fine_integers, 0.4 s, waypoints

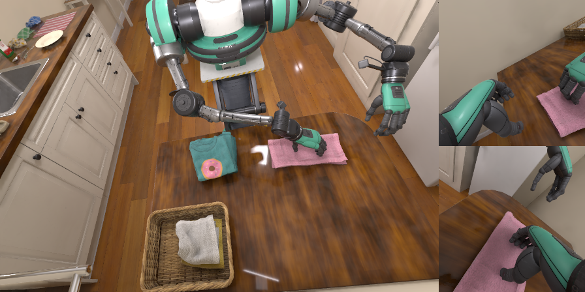R 418 233 803, 1 0 -100, 7 100 0, 60, tips 15 9 124, 21 84 126, 4 84 125, -13 85 122, -28 87 109. L 427 436 901, 15 -25 -96, -99 3 -17, 57, tips 15 -11 124, 21 -82 125, 4 -83 126, -13 -83 121, -28 -85 109. Base. Camera 853 16 1556, -56 -13 -82, 7 98 -20
41759,23298,80284,1130,31299,-12,5985,1473,946,12440,2131,8429,12565,402,8435,12547,-1294,8474,12172,-2791,8682,10921,42749,43640,90071,20955,-22136,4461,5713,1459,-1055,12449,2092,-8232,12539,356,-8303,12554,-1271,-8319,12149,-2754,-8501,10905,0,0,0

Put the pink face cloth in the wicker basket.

41792,23343,79695,1130,31307,-19,5984,1474,921,12439,2129,8431,12565,406,8367,12550,-1288,8442,12173,-2780,8680,10922,42758,43646,90039,20955,-22137,4457,5734,1463,-1087,12448,2088,-8223,12540,359,-8265,12558,-1266,-8309,12151,-2740,-8485,10906,1,-2,0
